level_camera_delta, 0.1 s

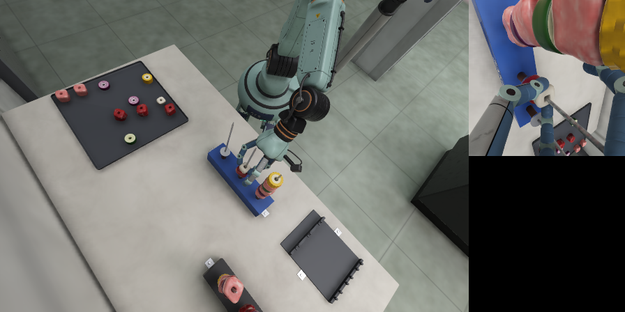R 144 598 233, -41 82 -39, -89 -45 0, 52, tips 0 -6 147, 50 29 147, -33 20 149. Base. Camera 743, 15 90 42, 99 -16 0

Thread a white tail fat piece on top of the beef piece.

R500500500500500500485t500503499i500500500m505496499 B500500500
